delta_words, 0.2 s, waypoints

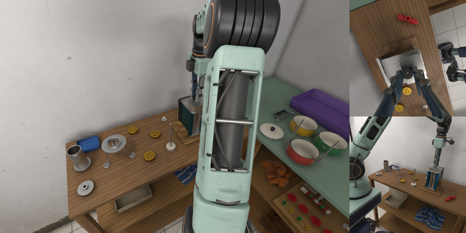R 95 432 629, -1 100 1, 41 1 -91, 25. Base. Camera 668, 0 66 75, 100 0 0

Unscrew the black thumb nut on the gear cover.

R away 1 tipaway 1 ccw 28 tipright 1 close 4
